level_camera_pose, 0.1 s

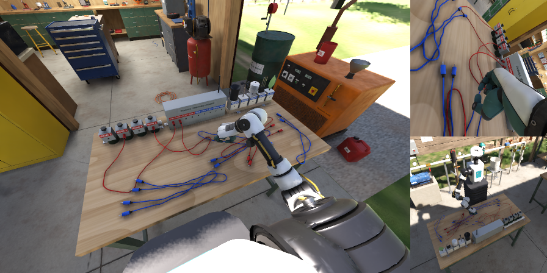R 97 563 454, 2 98 20, -99 0 10, 2, tips 18 34 106, 18 59 107, 6 43 73, -10 40 65, -21 39 58. Base. Head -22 48. Camera 635, 0 75 66, 100 0 0
R524641363502598520401500510002t500500500i500500500m500500500r500500500l500500500 B500500500 E500500

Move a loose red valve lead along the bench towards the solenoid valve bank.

R523646358500600502401500516004t500498501i500501501m500500501r500500501l500500501
